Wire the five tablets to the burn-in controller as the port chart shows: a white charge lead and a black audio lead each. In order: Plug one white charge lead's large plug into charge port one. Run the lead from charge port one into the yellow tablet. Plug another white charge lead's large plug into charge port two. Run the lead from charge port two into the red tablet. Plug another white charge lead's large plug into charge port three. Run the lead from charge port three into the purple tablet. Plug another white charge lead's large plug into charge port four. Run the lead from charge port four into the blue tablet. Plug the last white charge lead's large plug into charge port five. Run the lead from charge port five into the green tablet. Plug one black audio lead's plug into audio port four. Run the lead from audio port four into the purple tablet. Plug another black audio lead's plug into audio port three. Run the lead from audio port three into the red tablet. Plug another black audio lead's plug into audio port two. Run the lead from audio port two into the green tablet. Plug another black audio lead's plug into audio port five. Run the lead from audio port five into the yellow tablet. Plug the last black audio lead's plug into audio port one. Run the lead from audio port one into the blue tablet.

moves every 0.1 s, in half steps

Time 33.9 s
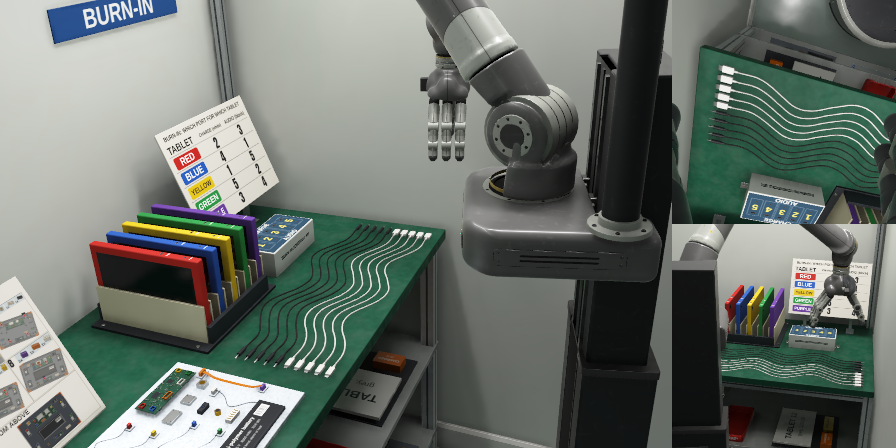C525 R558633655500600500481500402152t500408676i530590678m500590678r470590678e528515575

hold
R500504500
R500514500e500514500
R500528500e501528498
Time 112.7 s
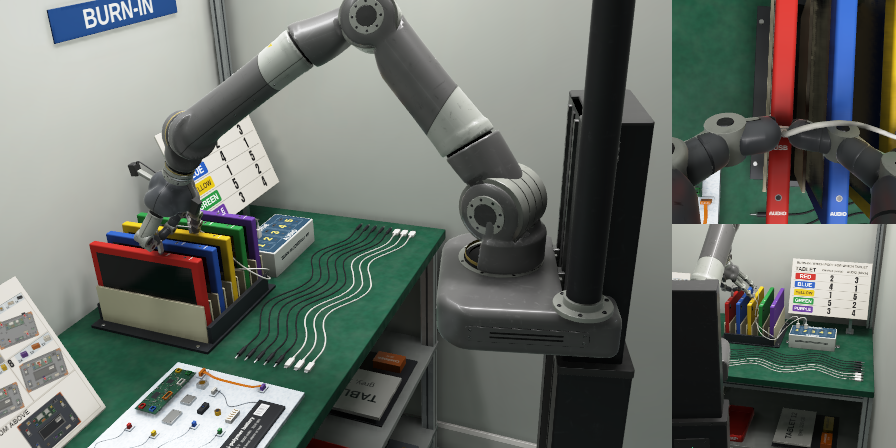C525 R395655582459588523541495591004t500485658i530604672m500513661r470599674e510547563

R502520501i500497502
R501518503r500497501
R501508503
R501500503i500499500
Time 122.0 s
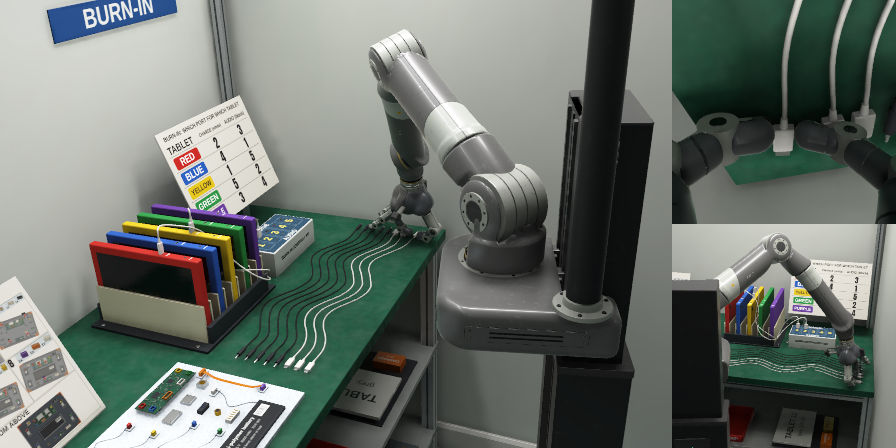C525 R540712688506597525420490559013t500481658i530623659m500517660r470625657e525573603

R499500497
hold
hold
Rt500504500i500502498m500496500
Rm500495500
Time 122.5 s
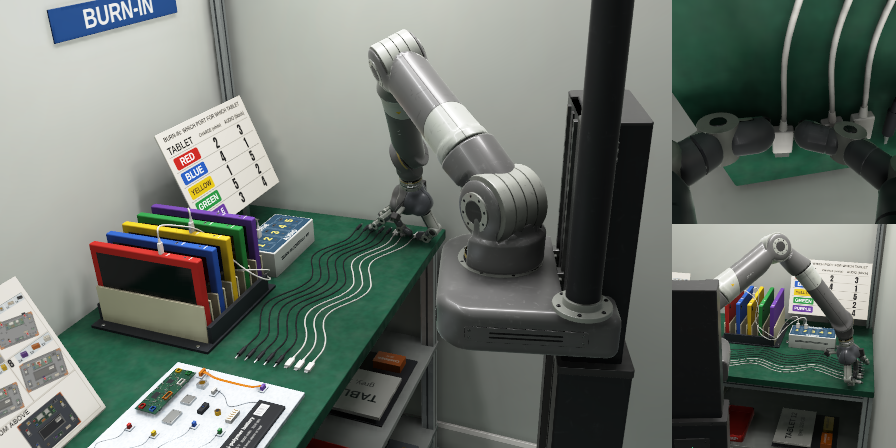C525 R540712688506597525420490559012t500482658i530622659m500517660r470625657e525573603

R499500497t500504500m500495500
Rt500499500m500499499
R500500500501498503500t500502498i500502498m500494496r500498501
R500498500502498505500t500505497i500498502m500490494r500495505
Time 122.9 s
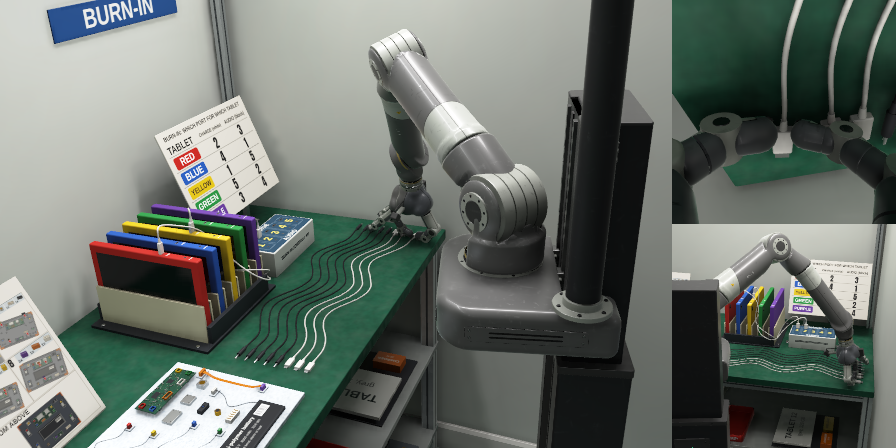C525 R540712687506597526420489558009t500483658i530621660m500515660r470624657e525573603

R503488499504500506500t500507495i500494505m500488493r500492507
R501476498504500506500i500492506r500492506
R498468499t500508495i500492506m500488494r500492506
R500468500i500494504r500492506e493484485
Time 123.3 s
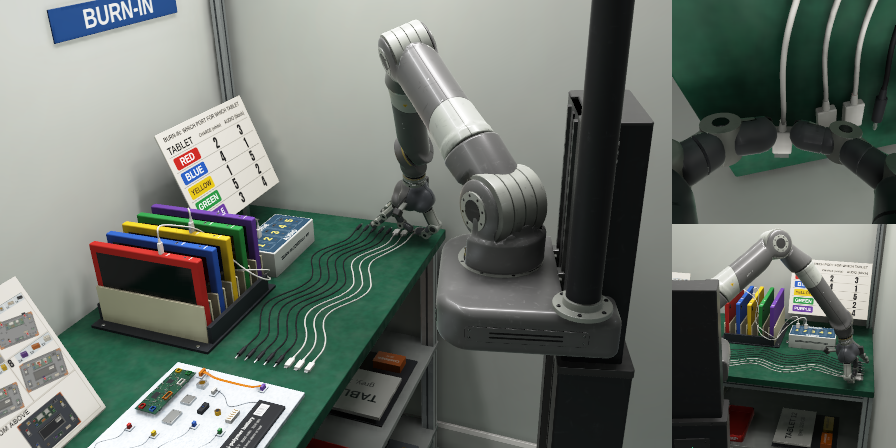C525 R540707687502596528420485558008t500483658i530611668m500514660r470615665e529568602

R500480500i500498502r500492505e491492490
Rr500492505
Ri500501499r500492505
R502500501r500492505
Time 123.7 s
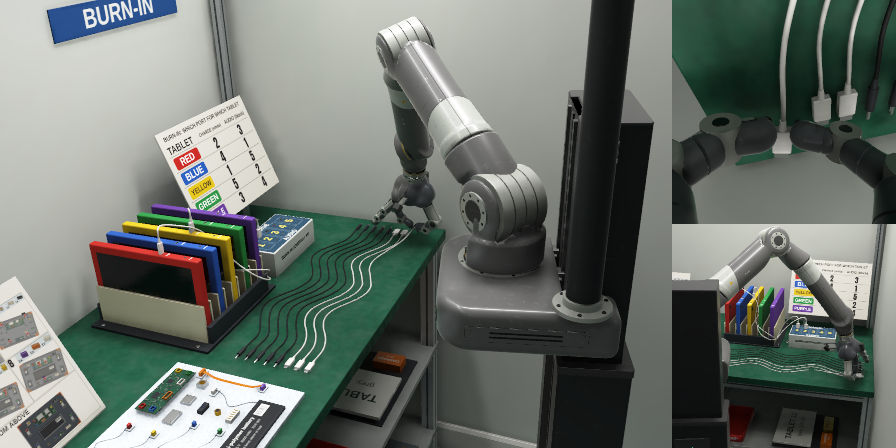C525 R540705687502596528420485558008t500483658i530608670m500514660r470606671e528567601

Ri500497502r500493504
Ri500496502r500496502
R500486500t500512493m500482490
R500460500500502500500t500514492i500498501m500480488r500499500
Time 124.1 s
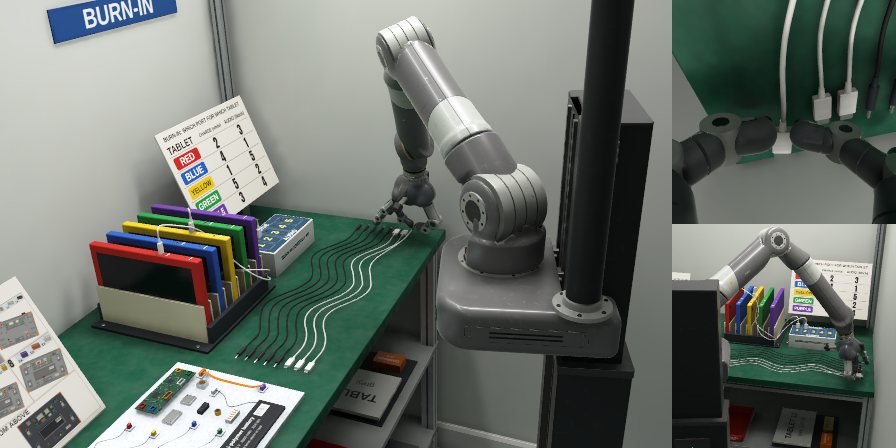C525 R540704687502596528420485558008t500483658i530604672m500514660r470599675e528566600

R503428497502502501500i500497502m500479487r500498501
R506402494502502501500t500515491i500496502r500497501
R509384493502504501500i500497501r500497501
R512374489503506499500
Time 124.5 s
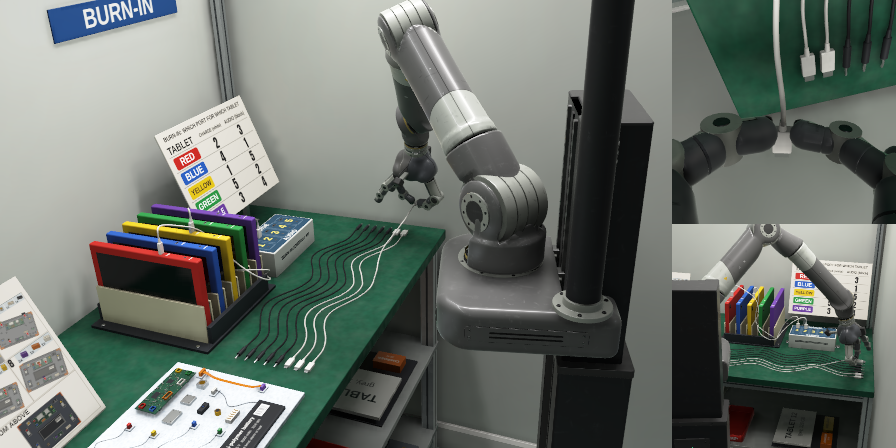C525 R542683686502595530421483559008t500483659i530600674m500514660r470596676e529555590

R513366488504506499500i500498501r500498501
R513364486504506499500i500496502
R512364485506510502500
R510366484508512503500e512452424
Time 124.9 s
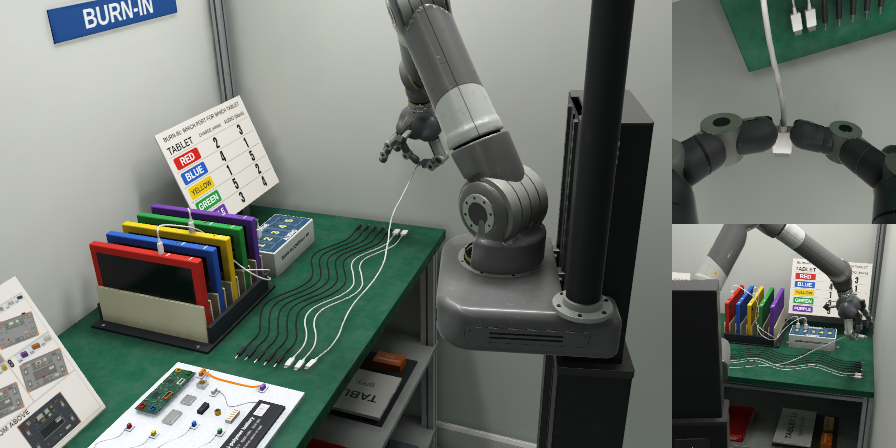C525 R544654683503594534425479563008t500483659i530597676m500514660r470595676e532541574

R505366480510514501500
R497366478514516503500
R486382478517520506500
R471410479518522510500e542466428
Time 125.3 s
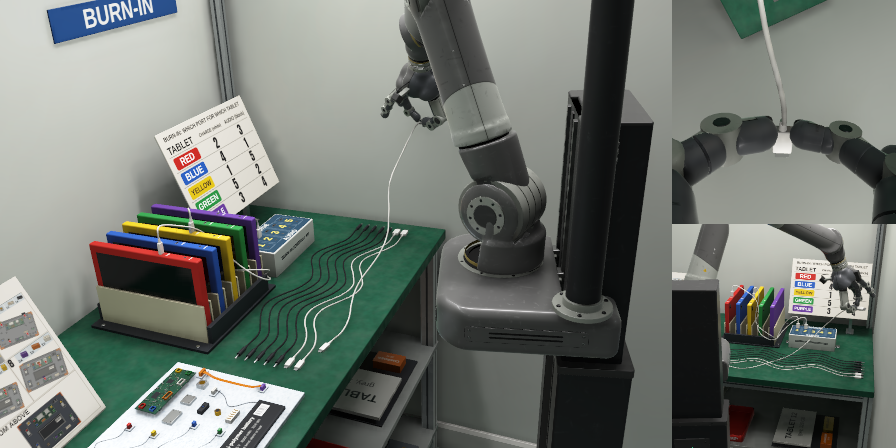C525 R544625679504590544434469569008t500483659i530596676m500514660r470595677e537531555

R460430482519524511500e548472436
R451454483523524514500e532482444
R438486483524520517500
R431506484521520518500
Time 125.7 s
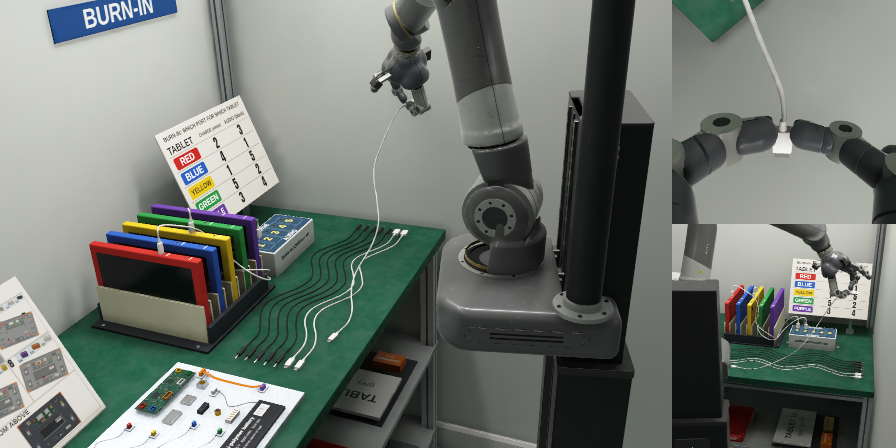C525 R533615675503581558451451572008t500483659i530596676m500514660r470595677e545527543

R426514487522518522500
R421522485525514526500
R417532484524514529500
R406542484524510536500t500515490i500498500m500479488
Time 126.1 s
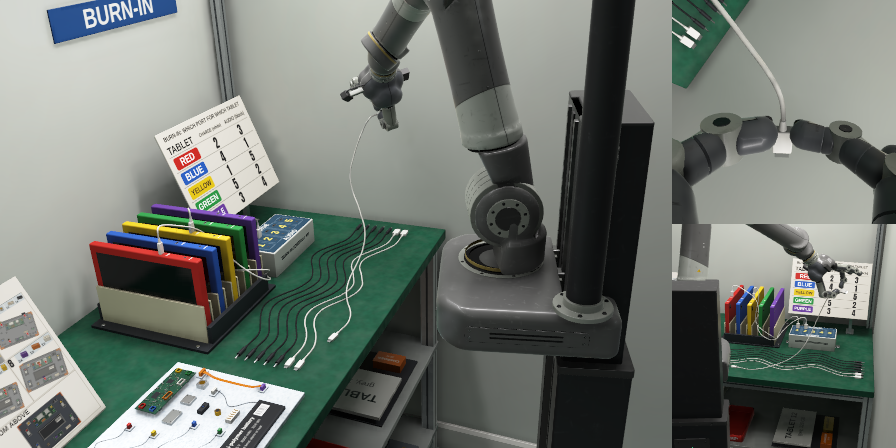C525 R516619672497570571471431567008t500483659i530596676m500514660r470595677e539527537

R397550485523506542500
R396558487520500547500
R404562490516494550500
R413564495510490550500e462522554
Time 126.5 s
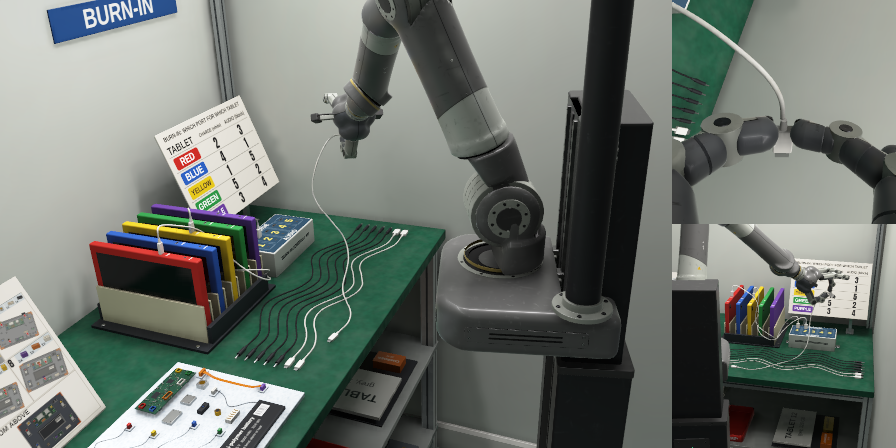C525 R492631670476554581499417555008t500484658i530594676m500515661r470595677e524532538

R418562497502486547500e462528565
R420562498497482545500e468534578
R428562500492482546500e473540588
R431564503485480548500e477546596
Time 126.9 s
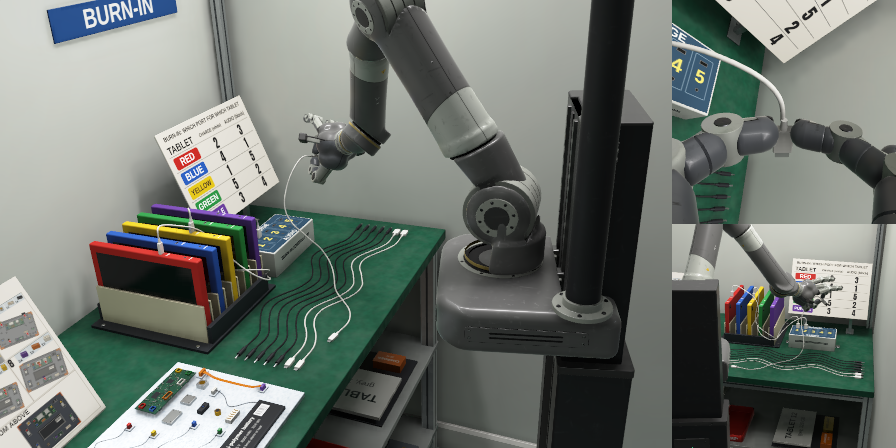C525 R474645669451542576521421557008t500484658i530594676m500515661r470595677e516540554

R430570507478480550500
R431574510474480550500
R434574513470482551500
R438574514464484549500
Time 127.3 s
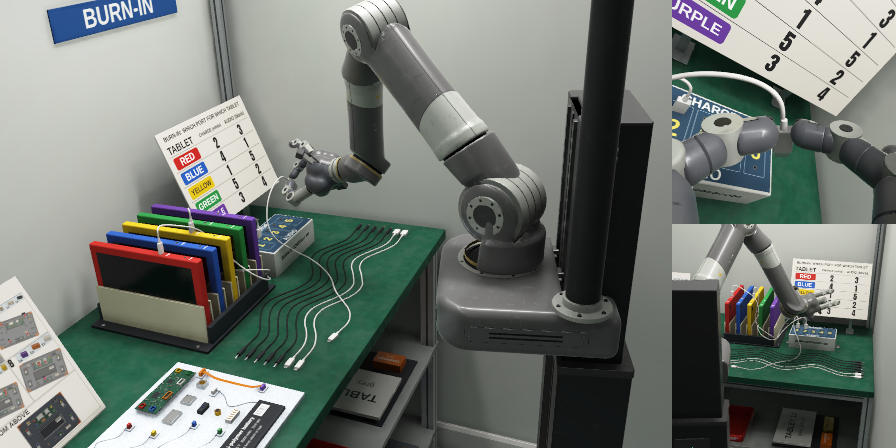C525 R458661670427532561538445574008t500484658i530594676m500515661r470595677e512554577

R441576517460488547500
R447574519460490543500e510592592
R457568519465494534500
R467556516472496524500
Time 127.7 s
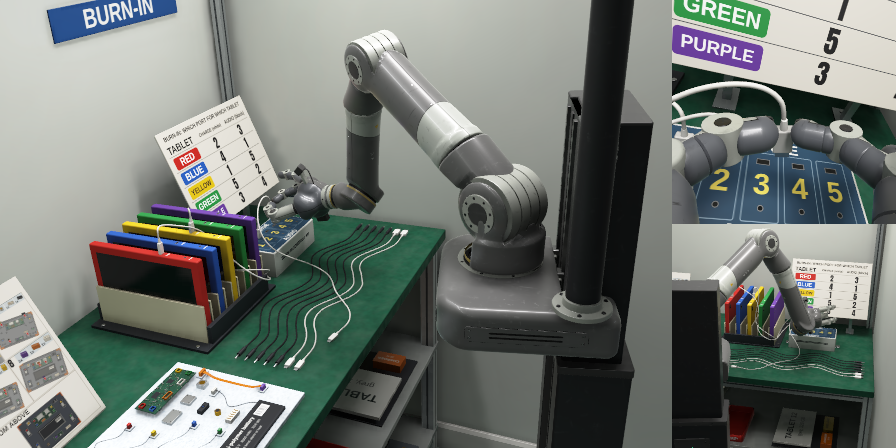C525 R445677673415523547544482588008t500484658i530594676m500515661r470595677e513573596

R476540513481498517500
R485526512488498509500
R495512509494500504500
hold
